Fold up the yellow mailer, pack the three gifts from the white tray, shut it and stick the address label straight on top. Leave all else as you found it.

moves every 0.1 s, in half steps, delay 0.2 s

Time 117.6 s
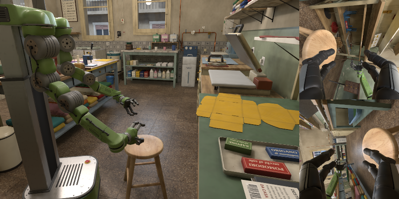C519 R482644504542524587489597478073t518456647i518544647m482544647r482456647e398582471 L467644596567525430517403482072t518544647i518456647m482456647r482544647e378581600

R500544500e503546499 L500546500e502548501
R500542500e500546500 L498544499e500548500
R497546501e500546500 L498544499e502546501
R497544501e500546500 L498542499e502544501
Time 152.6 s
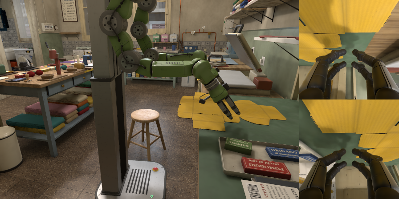C519 R591586442563576485524500597013t519485647i518515647m482514646r482486646e475531464 L616586545562577485524499597014t518515647i518485647m482486647r482514647e500535561

Ri500516503m500515503
Ri500516503m500516503
Ri500516502m500516502
Ri500516501m500516501
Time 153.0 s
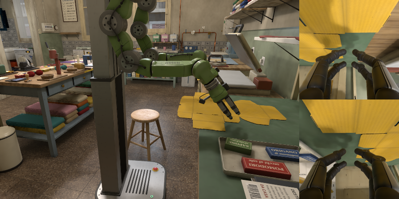C519 R590586443563576485524500597026t519485647i518527649m482527649r482486646e475531464 L615585545562577485524499597014t518515647i518485647m482486647r482514647e500535561

Ri500516500m500516500
Ri500516500m500516500
Ri500517499m500517499
Ri500517498m500517498
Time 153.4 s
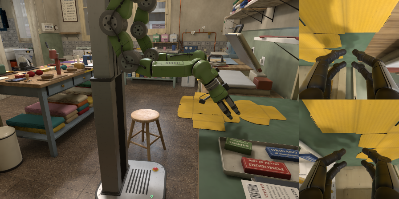C519 R590586443563576485524500597045t519485647i518546650m482545650r482486646e475531464 L616586545562577485524499597014t518515647i518485647m482486647r482514647e500535561

Ri500517497m500516497
Ri500516496m500516496
Ri500516495m500515495
R500500500502500501500i500513496m500512496 L493498496t500502500i500497500m500497500r500503500
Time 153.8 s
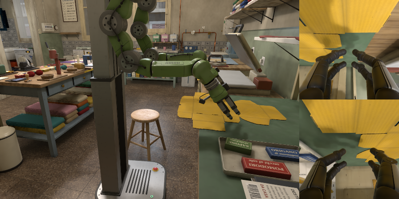C519 R590586443563576485524500597065t519485647i518566647m482565647r482486646e475531464 L615586545562577485524499597014t518515647i518485647m482486647r482514647e500535561

R513500492515498503500i500510496m500509497 L466500475t500508500i500492500m500491500r500509500
R528498483528494504500i500507497 L435502454t500513500i500486500m500486500r500514500
R538494479536494504500i500506498m500505499 L419502441498498499500t500517500i500483500m500483500r500517500
R538494479536492504500m500505499 L417502437t500517500i500481500m500482500r500518500
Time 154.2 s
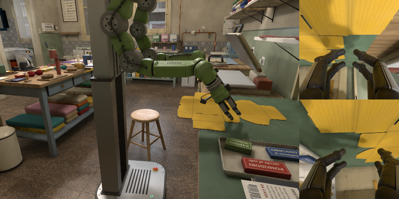C519 R593586441561579493522491597079t519485647i518580643m482578643r482486646e480531464 L609586541562577485524499597028t518522647i518479647m482478647r482521647e494535561

R538496479537492506500i500504499m500505499 L418504438t500518500i500481500m500481500r500519500
R539496478537492506500i500505498m500505498 L418504438t500518500i500481500m500481500r500519500
R539496478536492504500i500505497m500506497 L420502440t500518500i500481500m500481500r500519500
R538496479536492504500m500506497 L417502440t500516500i500483500m500483500r500517500
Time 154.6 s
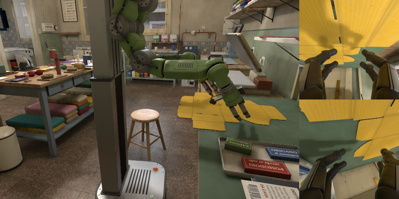C519 R601586438559579517518467593085t519485647i518586641m482584642r482485646e494529458 L592586528563576486523500597073t518545647i518456647m482456647r482543647e482534566

R537498481537494506500i500502499m500504498 L417504440
R538496479537494506500 L417504440i500494499
R538498479536492504500 L418504438499500502500
R538498479536492504500 L423506442
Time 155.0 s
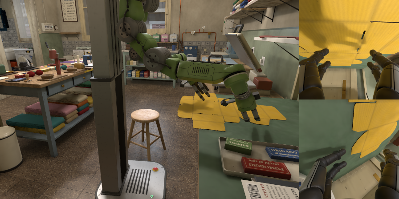C519 R609585434555573540515444582089t519485647i518590638m482590639r482485646e509525447 L576587516563576485523500597104t518560647i518440647m482440647r482560647e478532575

R538500479536494504500 L448514458
R535498480533494505500 L477526477
R521494487521496502500 L494532487
R508492496 L497530491
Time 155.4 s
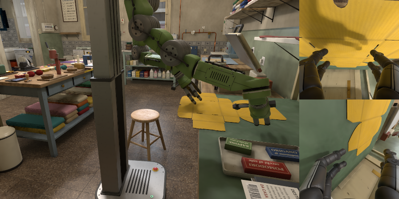C519 R617585430550562560513426566089t519485647i518590639m482590639r482485646e527516432 L565590507563576486523500597106t518561647i518439646m482440647r482560647e481532578

L495522497
L496514499
R498496503499500502500 L498510503
L499512502
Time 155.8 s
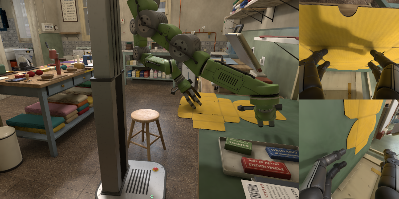C519 R618585429550560563512424563089t519485647i518590639m482590639r482485646e529514430 L565595505563577485523500597106t518561647i518439646m482440647r482560647e483533577

L499516502
L499516502
hold
Li500500501
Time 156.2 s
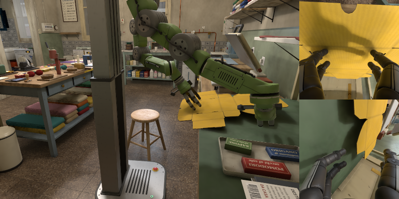C519 R618585430549560563513424563089t519485647i518590639m482590639r482485646e530513430 L565597505562577485523500597106t518561647i518439646m482440647r482560647e483533577

hold
hold
hold
hold
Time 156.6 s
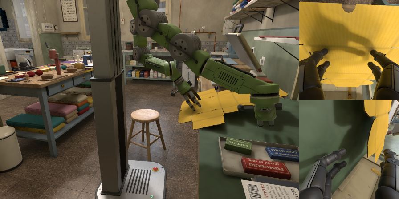C519 R618585430549560563513424563089t519485647i518590639m482590639r482485646e530513430 L565597505562577485523501597106t518561647i518439647m482440647r482560647e483533577

hold
R501498503
hold
hold
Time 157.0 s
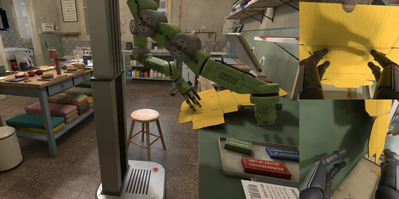C519 R618585430549560563513424563089t519485647i518590639m482590639r482485646e530513430 L565597505562577485523501597106t518561647i518439647m482440647r482560647e483533577

hold
R505498532
R513500564
R517502583502502501500 Li500500499
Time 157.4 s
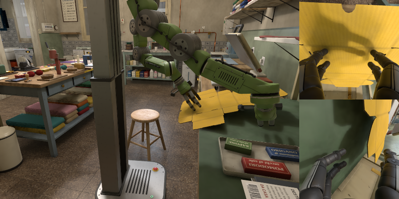C519 R619585431549560563513424563089t519485647i518590639m482590639r482485646e530514431 L565597505562577485523501597106t518561647i518439647m482440647r482560647e483533577

R518498582
R516498580
R515500575500502500500
R508502549 L499496502501500498500
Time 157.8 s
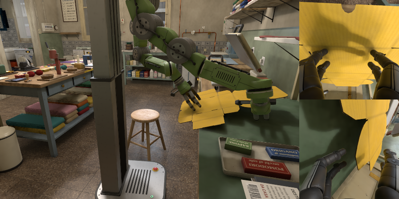C519 R623585448550560562514424563089t519485647i518590639m482590639r482485646e528518440 L565597505562577485523500597106t518561647i518439646m482440647r482560647e483533577

R504498519 L499490502499500497500i500500501
L499484502501500496500
Rt499501499 L499482502501500496500
Rt499503498 L497482501499500497500
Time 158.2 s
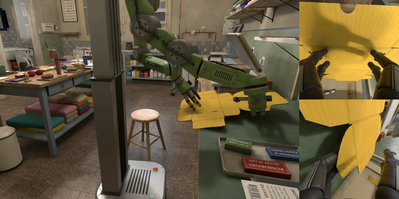C519 R625585454550561562515424563089t519485647i518590639m482590639r482485646e527519444 L565595505563576485523500597106t518561647i518439646m482440647r482560647e483533578

Rt499505496 L503484499498500496500
Rt500505496 L531482494498500489500
Rt500504497 L562484486497500483500
Rt501501500 L582484482496500481500
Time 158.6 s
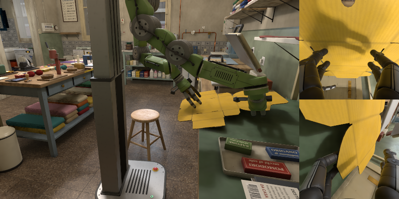C519 R625585454550560562515424563084t518490643i518590639m482590639r482485646e527519444 L567592505566573484523500597106t518561647i518439647m482440647r482560647e482533577

Rt501498503 L579486483496500481500
Rt502495505 L550498490497500486500
Rt501494505 L518512498
Rt501494504 L502520501498500496500
